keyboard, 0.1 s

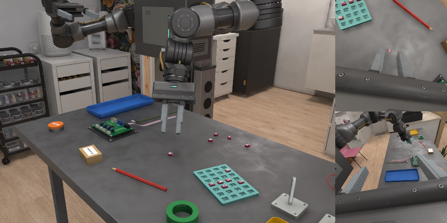R -325 63 1198, 75 22 -62, -64 -2 -77, 110. L 10 314 699, -9 85 -52, -98 0 18, 27. Camera 383, 0 36 93, 100 0 0

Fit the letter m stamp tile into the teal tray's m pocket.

L> f7 s3
